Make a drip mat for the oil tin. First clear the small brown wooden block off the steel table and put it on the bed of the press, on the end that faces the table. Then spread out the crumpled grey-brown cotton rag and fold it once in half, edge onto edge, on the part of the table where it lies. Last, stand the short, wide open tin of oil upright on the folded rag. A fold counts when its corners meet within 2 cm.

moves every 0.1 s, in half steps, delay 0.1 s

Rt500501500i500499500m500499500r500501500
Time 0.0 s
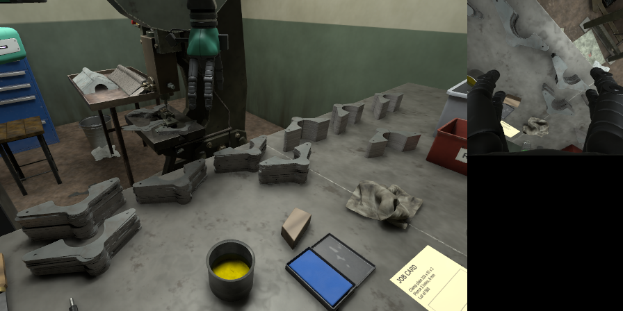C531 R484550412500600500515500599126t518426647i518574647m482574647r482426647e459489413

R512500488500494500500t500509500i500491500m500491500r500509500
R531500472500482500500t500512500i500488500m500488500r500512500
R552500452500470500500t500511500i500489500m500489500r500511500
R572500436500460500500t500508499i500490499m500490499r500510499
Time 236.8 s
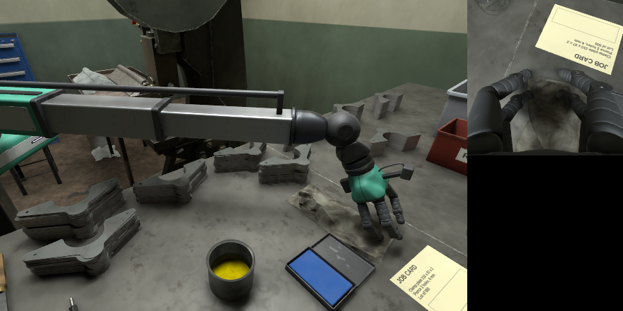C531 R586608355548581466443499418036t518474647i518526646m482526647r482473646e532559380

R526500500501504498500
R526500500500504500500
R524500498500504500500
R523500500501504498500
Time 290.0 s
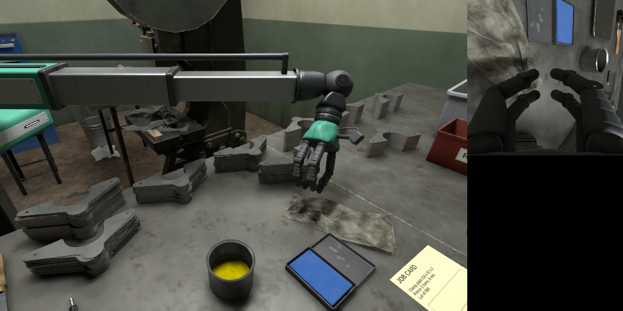C531 R543594374474580445435444449015t518484647i518515647m482516646r482484646e534545409

R475526480513478468500
R470520480512476465500
R472512481512476465500
R472506481509476466500
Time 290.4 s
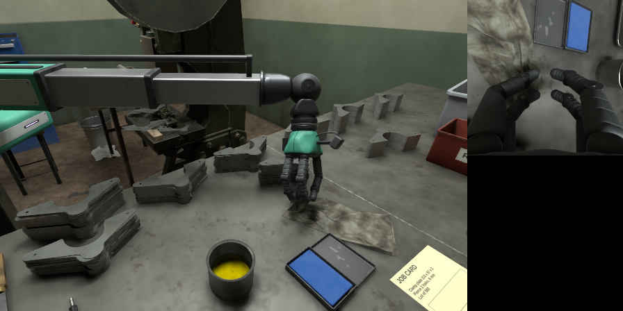C531 R538599369505587451434466433015t518484647i518515647m482516646r482484646e510545402

R470498480507476465500
R472488481506474464500
R473480479504476463500
R473472479502476462500
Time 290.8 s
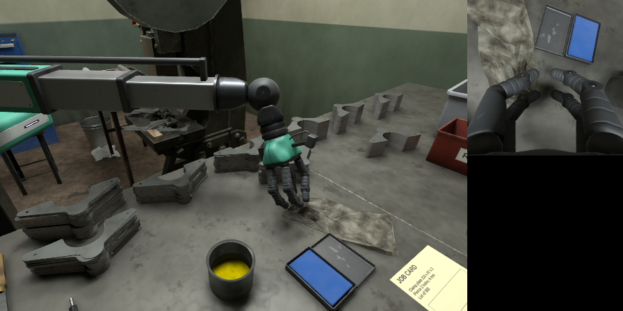C531 R533596365537583459441487420015t518484647i518515647m482516646r482484646e485545394

R474468482501478463500
R479472485502482471500
R486478489499488478500
R494488494
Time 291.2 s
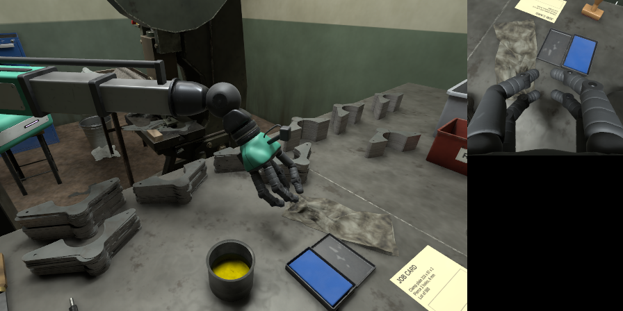C531 R529590362560573466451500413015t518484647i518515647m482516646r482484646e467545387

R498496499499498497500
hold
hold
R506498506500490500500t500495500i500505500m500504501r500496501
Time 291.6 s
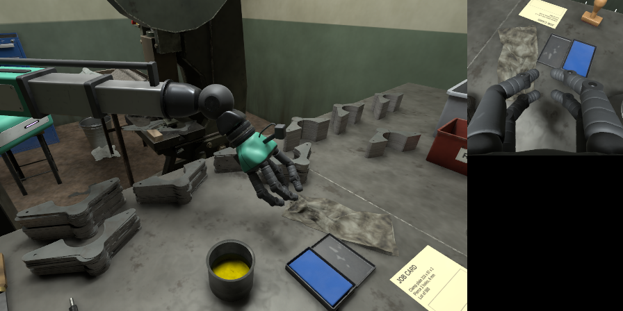C531 R528589362561572467452500412015t518484647i518515647m482516646r482484646e466545387

R512496514499478497500t500492500i500508500m500508501r500492501
R518492520498466496500m500507500r500493500
R522490525499458495500i500505500r500495500
R524490526499456495500
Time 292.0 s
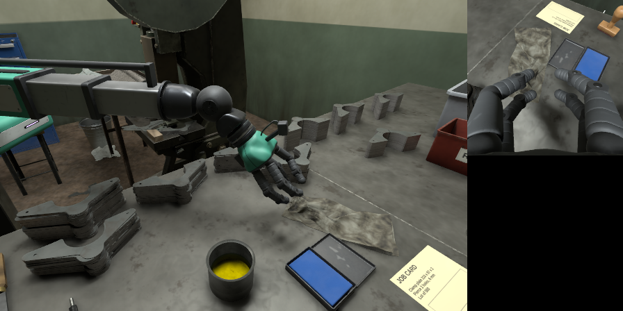C531 R532588366570569482474500403030t518477647i518523647m482523646r482477647e465545383

R524490529499454495500
R526488527500454493500
R523488523501456494500
R518490520500464496500
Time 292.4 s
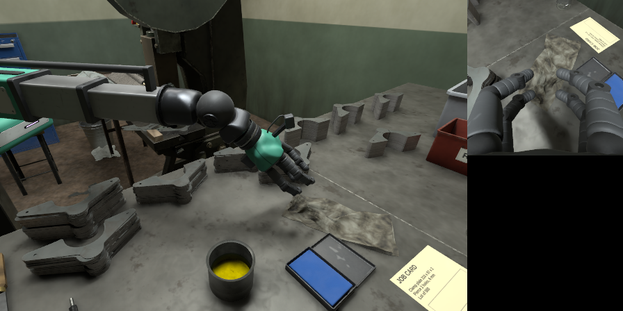C531 R538586373575566507508500400032t518476647i518524647m482524646r482476647e468545376

R512494514500476496500
R506498509501488498500
hold
R500500500
